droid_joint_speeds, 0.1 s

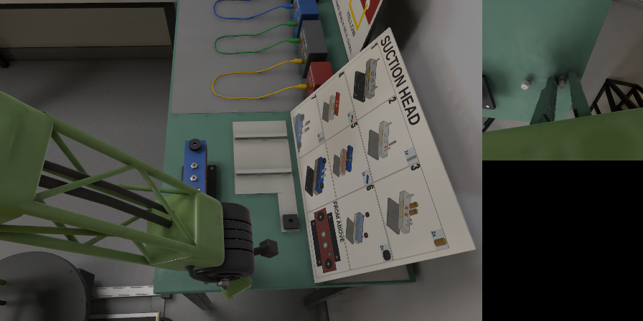R joints 13 33 115 0 32 155, 741 -161 -1, 0 0 -100, 20 -98 0, 22. Torso joints 537. Base. Camera 726 -272 674, 16 45 -88, 95 -30 2

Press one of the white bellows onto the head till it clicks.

[0.00, 0.00, 0.00, 0.00, 0.00, 0.00, 1.00, 0.000, 0.000, 0.000, 0.00]
